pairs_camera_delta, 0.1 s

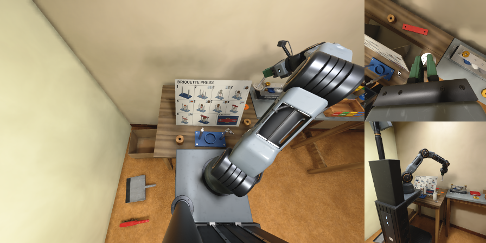R 448 -256 671, -34 -1 94, 79 -54 28, 11. Base. Head 0 62. Camera 1593, 0 -47 -88

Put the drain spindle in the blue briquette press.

position x=-17 y=+27 z=-41 rotation rx=-0.5 ry=-0.3 rz=-0.4 grip=-5 | head pan=+0.0 tilt=-0.1
